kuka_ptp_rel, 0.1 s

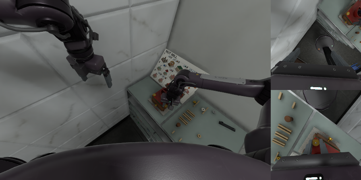R joints 81 54 -106 106 -69 -12 -23, 417 -239 119, 0 0 -100, 28 96 0, 24. L joints 150 35 -124 120 -71 43 148, 394 149 441, 0 0 -100, -34 -94 0, 110. Torso joints 883. Base. Camera 128 -3 743, 57 -2 -82, -4 -100 0

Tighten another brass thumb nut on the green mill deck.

R: PTP_REL {A1 -1.15, A2 -0.14, A3 1.51, A4 -0.26, A5 -1.13, A6 -0.65, A7 11.42}
R: GRIP(0.0)
